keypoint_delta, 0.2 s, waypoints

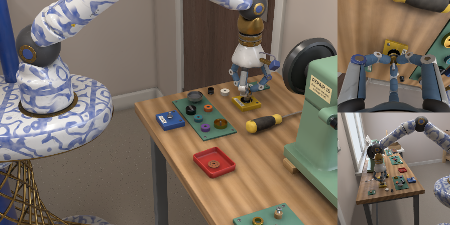R 198 697 1216, 0 100 0, -99 0 -14, 15, tips 0 -16 133, 13 8 132, -13 8 133. Base. Camera 738, -1 53 85, 100 3 0

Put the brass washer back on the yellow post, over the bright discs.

R500500500506499500494499499t500497500i503501500m497502500 B500500500
